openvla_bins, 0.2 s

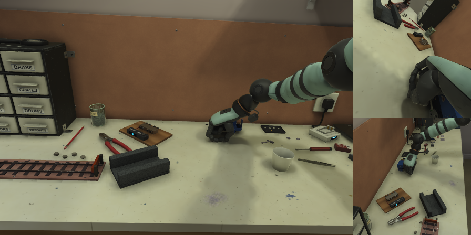R 150 88 821, -3 88 48, -97 -14 20, 0, tips 15 40 108, 21 51 110, 5 44 70, -11 40 62, -27 37 56. Camera 414, 5 -91 -42

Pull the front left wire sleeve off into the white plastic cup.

128 124 127 128 128 128 1 128 128 128 128 128 128 128 128 127 128 128 127 128 128 127
